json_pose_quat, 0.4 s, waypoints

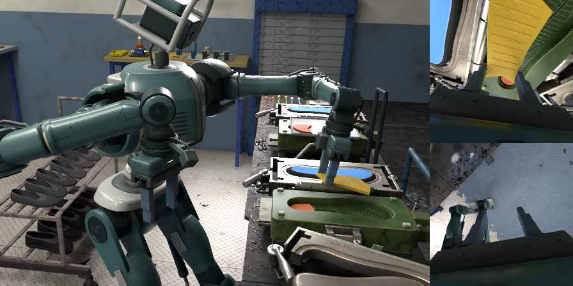R 316 -364 304, 0 -1 -100, 1 -100 1, 60. L 488 107 243, -12 -6 -99, 57 -82 -2, 57. Base. Camera 822 -970 743, -50 79 -36, 84 54 2
{"right": {"position": [0.316, -0.364, 0.304], "rotation": [0.003, 1.000, 0.006, 0.000], "gripper": 0.060}, "left": {"position": [0.488, 0.107, 0.243], "rotation": [0.010, 0.953, 0.297, -0.066], "gripper": 0.057}, "base": [0.000, 0.000, 0.000]}

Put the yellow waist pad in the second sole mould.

{"right": {"rotation": [0.000, 1.000, 0.008, -0.002]}, "left": {"position": [0.498, 0.064, 0.231], "rotation": [0.014, 0.966, 0.244, -0.088], "gripper": 0.047}}
